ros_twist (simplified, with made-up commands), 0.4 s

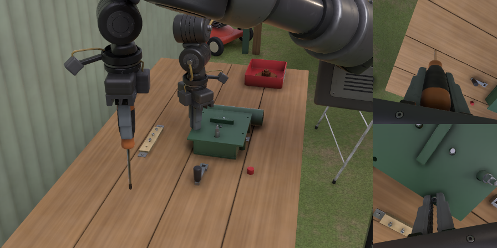R 461 -43 64, 0 0 -100, -81 59 0, 8. L 451 391 293, 0 0 -100, 30 -95 0, 29. Base. Camera 98 1060 721, 29 -82 -49, -94 -33 -1

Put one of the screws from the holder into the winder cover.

right_twist: {linear: {x: 0.001, y: 0.002, z: 0.000}, angular: {x: 0.00, y: -0.01, z: -0.08}}
right_gripper: {position: 0.000}
left_twist: {linear: {x: 0.000, y: 0.000, z: 0.000}, angular: {x: 0.00, y: 0.00, z: 0.00}}
left_gripper: {position: 0.000}
cmd_vel: {linear: {x: 0.000, y: 0.000}, angular: {z: 0.000}}
